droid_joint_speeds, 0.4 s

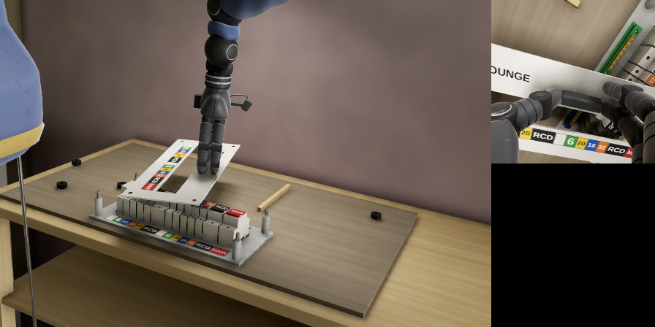R joints 100 45 -120 116 -64 -2 -44, 656 -245 144, -1 4 -100, -93 -37 0, 49, tips 0 -25 176, 15 47 178, -15 47 180. Torso joints 869. Base. Camera -532 -772 598, 89 32 -33, 37 -93 8

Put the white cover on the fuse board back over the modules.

[0.08, -0.03, -0.10, 0.11, 0.03, 0.03, -0.89, 0.77, 0.000, 0.000, 0.000, 0.000, 0.000, 0.000, 0.000, 0.000, 0.000, -0.006, 0.000, 0.000, 0.000]
